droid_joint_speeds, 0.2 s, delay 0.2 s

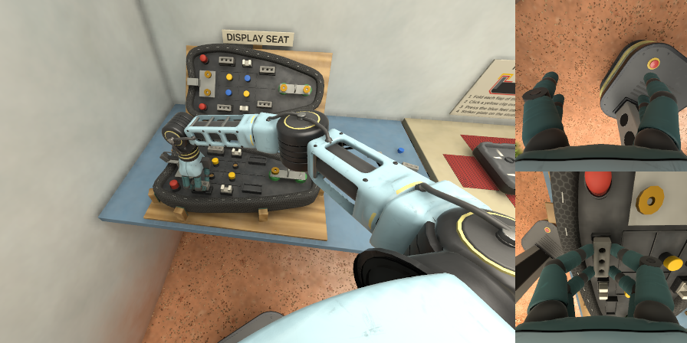R joints 79 10 -95 53 -95 78 -99, 572 -67 901, 0 0 -100, 81 -59 0, 16, tips 19 -14 130, 19 17 131, -19 17 130, -19 -16 130. L joints -21 28 -41 51 -163 18 -30, 64 319 485, 0 0 -100, 48 -88 0, 112, tips 19 66 131, 19 -66 131, -19 -66 131, -19 66 131. Torso joints 756. Base. Head -29 50. Camera 120 -36 1452, 56 -31 -77, -48 -88 0

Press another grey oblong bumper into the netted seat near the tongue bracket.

[0.00, 0.00, 0.00, 0.00, 0.00, 0.00, 0.00, 1.00, 0.000, 0.000, 0.000, 0.000, 0.000, 0.000, 0.000, 0.000, 0.000, 0.000, 0.000, 0.000, 0.00, 0.00, 0.00, 0.00, 0.00, 0.00, 0.00, 0.00, 0.000, 0.000, 0.000, 0.000, 0.000, 0.000, 0.000, 0.000, 0.000, 0.000, 0.000, 0.000, 0.000, 0.000, 0.000, 0.00, 0.00, 0.00]
